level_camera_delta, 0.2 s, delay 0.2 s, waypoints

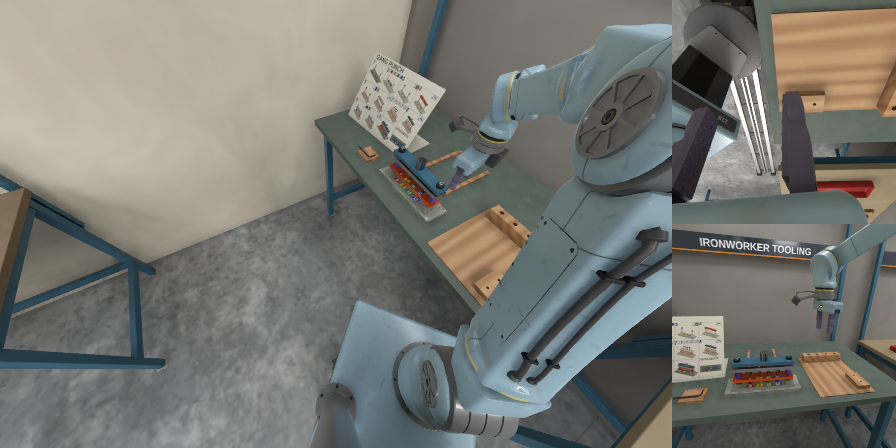R 332 409 415, 0 100 -1, 78 0 62, 50. Camera 700, 0 84 54, 100 0 0

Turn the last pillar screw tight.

done
